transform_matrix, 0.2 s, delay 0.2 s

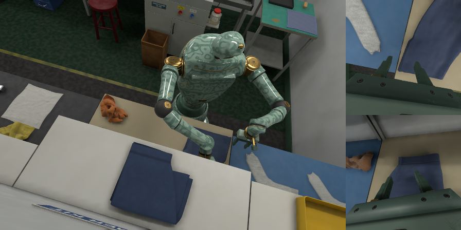R 696 -118 120, 70 -8 -71, -12 -99 -1, 59. L 542 127 170, 15 -6 -99, -34 -94 0, 59. Base. Camera 843 -406 1198, -44 14 -89, 10 99 10
right matrix: 0.699 -0.122 0.704 0.696 -0.092 -0.992 -0.081 -0.118 0.709 -0.008 -0.705 0.120; gripper: 0.059
left matrix: 0.930 -0.335 0.149 0.542 -0.331 -0.942 -0.056 0.127 0.159 0.003 -0.987 0.170; gripper: 0.059
base: 0.000 0.000 0.000

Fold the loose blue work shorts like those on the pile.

right matrix: 0.700 -0.122 0.704 0.696 -0.092 -0.992 -0.081 -0.119 0.709 -0.008 -0.706 0.119
left matrix: 0.930 -0.336 0.148 0.543 -0.331 -0.942 -0.056 0.127 0.159 0.003 -0.987 0.169
base: 0.002 0.090 -0.214
